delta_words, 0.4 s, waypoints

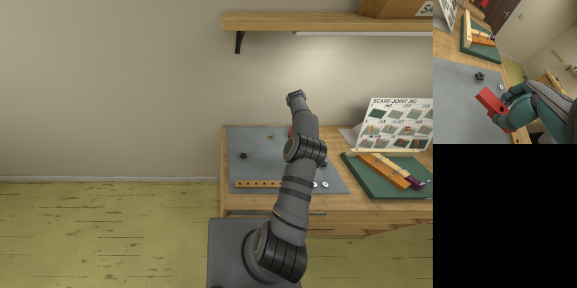R 417 522 480, 0 100 1, 65 0 -76, 19, tips 13 23 104, 20 55 105, 6 55 105. Base. Head 0 49. Camera 1543, 0 75 66, 100 0 0

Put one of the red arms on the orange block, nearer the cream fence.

R right 48 near 46 cw 15 close 14t501513496i499493498m500494498 B500500500
